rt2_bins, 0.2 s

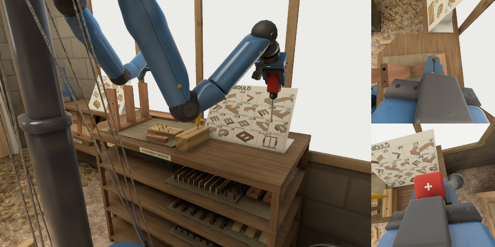R 577 -341 332, 69 15 -71, 21 -98 0, 46. L 554 562 289, 0 65 -76, 100 0 0, 6. Base. Camera -261 -782 455, 63 72 -30, 74 -67 -3

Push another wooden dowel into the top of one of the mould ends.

0 128 128 128 128 128 128 156 128 128 125 128 128 128 255 128 128 128
